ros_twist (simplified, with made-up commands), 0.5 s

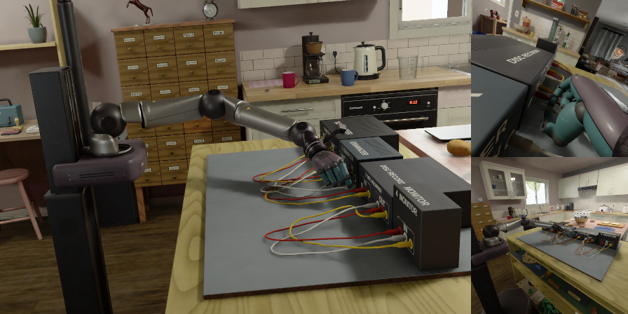R 751 -342 43, 38 -40 -84, -3 -91 42, 1, tips 18 35 106, 19 56 108, 6 46 62, -10 43 56, -22 41 51. Base. Camera 419 -1658 547, 2 96 -28, 100 -5 -8

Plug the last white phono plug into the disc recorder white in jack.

twist: {linear: {x: 0.017, y: 0.001, z: 0.000}, angular: {x: 0.00, y: 0.00, z: 0.00}}
gripper: {position: 0.000}
thumb: {thumb_x: 0.000, thumb_y: 0.000, thumb_z: 0.000}
index: {index_x: 0.000, index_y: 0.000, index_z: 0.000}
middle: {middle_x: 0.000, middle_y: 0.000, middle_z: 0.000}
ring: {ring_x: 0.000, ring_y: 0.000, ring_z: 0.000}
little: {little_x: 0.000, little_y: 0.000, little_z: 0.000}
cmd_vel: {linear: {x: 0.000, y: 0.000}, angular: {z: 0.000}}
